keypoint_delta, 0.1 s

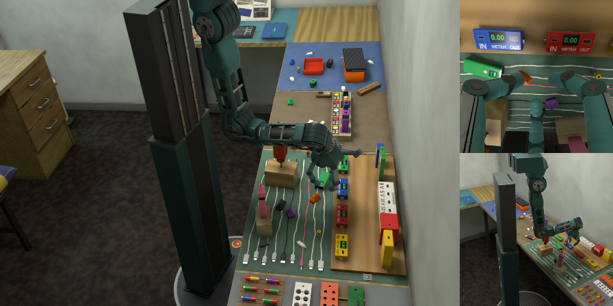R 205 1035 1149, 1 100 0, -63 1 -78, 38, tips 0 -27 152, 24 14 152, -24 14 153. Base. Camera 1148, -6 61 79, 99 10 0

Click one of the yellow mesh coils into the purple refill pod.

R485511449500501502493500496t500499501i500500500m500500500 B500500500
